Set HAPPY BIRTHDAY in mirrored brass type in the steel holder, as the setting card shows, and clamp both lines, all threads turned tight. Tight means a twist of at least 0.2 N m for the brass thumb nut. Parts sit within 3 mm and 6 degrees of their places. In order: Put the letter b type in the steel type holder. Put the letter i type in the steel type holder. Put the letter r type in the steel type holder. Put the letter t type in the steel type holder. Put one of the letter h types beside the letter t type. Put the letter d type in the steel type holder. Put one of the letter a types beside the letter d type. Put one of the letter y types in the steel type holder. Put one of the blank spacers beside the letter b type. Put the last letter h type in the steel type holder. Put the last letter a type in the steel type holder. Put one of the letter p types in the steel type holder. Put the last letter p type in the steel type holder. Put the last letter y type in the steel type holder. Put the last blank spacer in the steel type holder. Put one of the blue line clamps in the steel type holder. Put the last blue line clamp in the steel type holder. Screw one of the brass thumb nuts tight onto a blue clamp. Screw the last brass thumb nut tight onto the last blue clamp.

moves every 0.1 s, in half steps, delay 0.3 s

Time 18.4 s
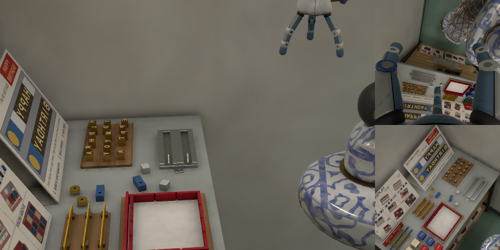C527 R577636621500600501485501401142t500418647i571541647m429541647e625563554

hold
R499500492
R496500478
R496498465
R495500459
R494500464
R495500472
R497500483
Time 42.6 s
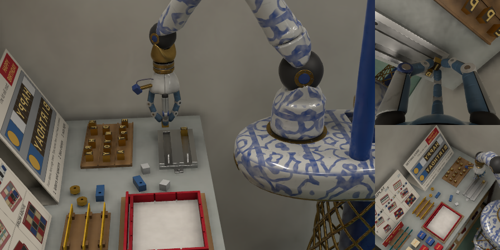C527 R485697638499600500493500600017t500483646i515508646m486508646e530572609

R523518492
R510514497
R503510500
hold
R500502500
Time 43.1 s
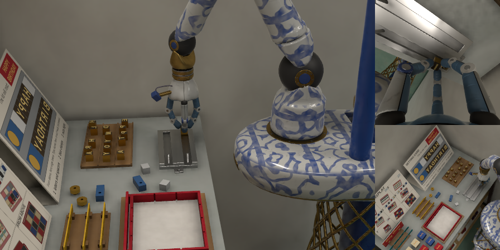C527 R495700634500600500493500600017t500483646i515508646m486508646e533570608

hold
hold
hold
R502506501499504502500
R502514504499506502500
R500514503500504500500
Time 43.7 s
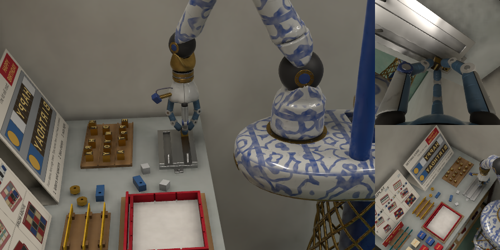C527 R495701634501600500493500600017t500483646i515508646m486508646e532571609

R500512500
R500512500
R500510500t500507497i493495496m507495496
Rt500502499i498498499m502498499
Rt500499500i501500500m499500500
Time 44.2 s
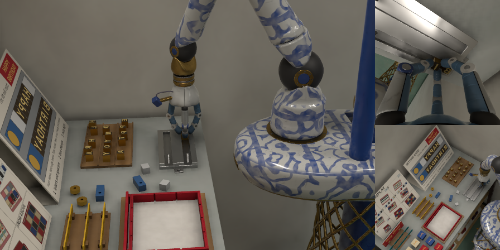C527 R495705635500600499496501600017t500483646i515508646m486508646e529572610

R500504503t500498500i501501500m499501500
Rt500498500i502501500m498501500
R500502500t500498500m497502501
Rt500496500i504503501m494504501
Ri505504501m493505501
Rt500498500i506505501m492505501
Ri506505502
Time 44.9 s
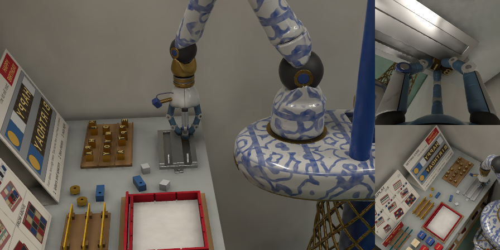C527 R495705635500600499496501600022t500479647i517509646m485508646e529573610

Rm494503502
R499500502i505503502
R499500504i505503502
R499500509500498500500
R499500512m498502501
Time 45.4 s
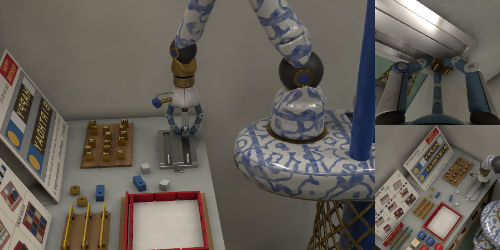C527 R495705635500600499496501600031t500476647i520512646m479512646e529572610

R498502513i502502501m499502501
R498502513m500501501
R499502512500498500500i501501501m501501501
R499502512i500501501
Rm501501501
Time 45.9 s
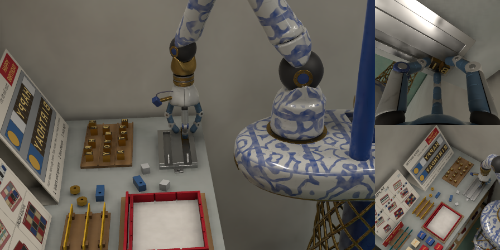C527 R495705637500600499496501600035t500476647i523513647m477513647e528573611

R499502504i500501500m501501500
Ri500501500
Ri499501500
R500500500m501502500
R501498496
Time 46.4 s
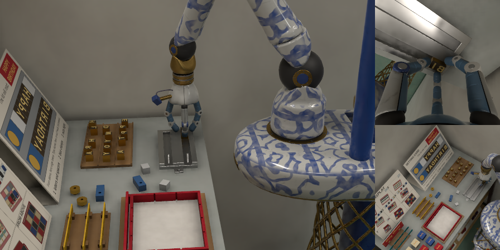C527 R495705639500600499495501600033t500476647i522512647m479512647e528573612

R500492493i499500500m501500500
R499480494i499499500m500499500
R495468496t500503500i497497500m502497500
R480462493t500503499i497497499m503497499
R462464488500502500500t500506498i492495497m508495497
R438480480500504500500t500501499i498499499m502499499
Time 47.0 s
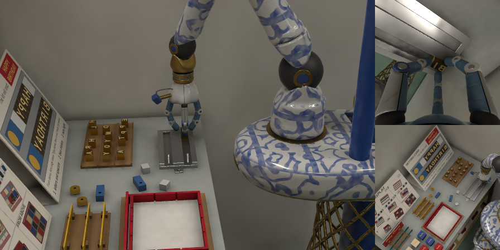C527 R494701638500600499495501600031t500477647i520512647m480512647e531571610

R420494474500504500500t500503499i495497498m504497498
R408500471500506500500t500498501i501500501m499500501
R405502468500506500500t500502500i497498499m503498499
R403502467500504500500t500505498i493496497m507496497e445538473
R405502468500504503500t500499501i502502501m497502501
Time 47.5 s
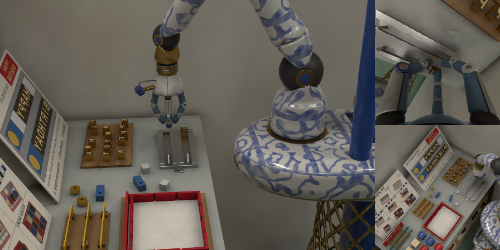C527 R476696632500600499498501600019t500481645i515508645m486508645e525574605

R405500468500506503500
R405500468499506502500
R406502469499504502500
R409502472500504503500
R421502476500504503500
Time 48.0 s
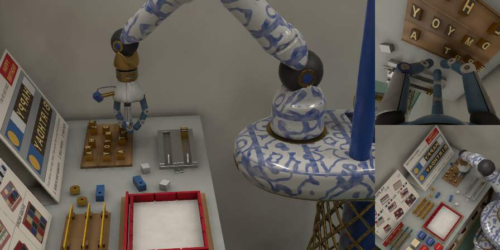C527 R452696624501600500503500600021t500481646i515509646m484509646e510586599

R436502479500504503500
R452506485
R468510489499502502500
R484510496
R496508499
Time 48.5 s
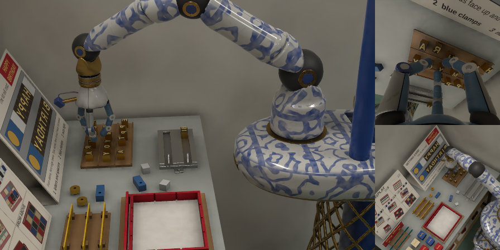C527 R430697617501600500507500600024t500480647i517510646m483510646e500599597

R500506500
hold
hold
hold
R502510501
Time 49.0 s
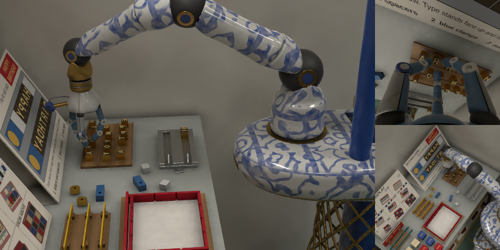C527 R427700615500600499508501600024t500480647i517510646m483510646e498602597

R502520501
R502522501
R502518501
R500516500
R500514500
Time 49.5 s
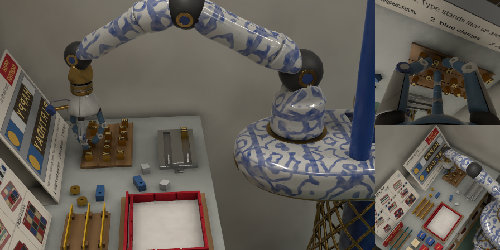C527 R427704616500600499508501600024t500480647i517510646m483510646e497603597

hold
hold
R500500500t500503500i498499500m502499500
Rt500505500i496497500m503498500
Rt500505500m504498500
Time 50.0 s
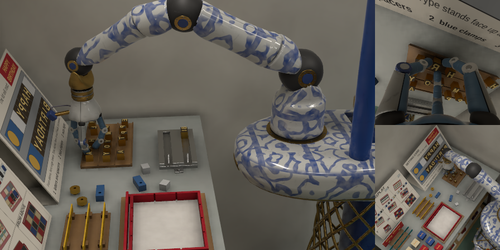C527 R427706616500600499508501600024t500480647i517510646m483510646e497604597

Rt500501500i496497500m499500500
Rt500504498i497498498m503498498
Rt500507497i493496496m508495496
Rt500507496
hold
Rt500506497
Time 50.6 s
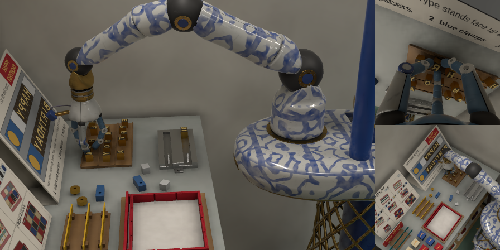C527 R427706616500600499508501600018t500483647i514509646m484509646e497604597

Ri494495496
Ri493495496
R500496500t500507497m508495496
R502482501
R504468501
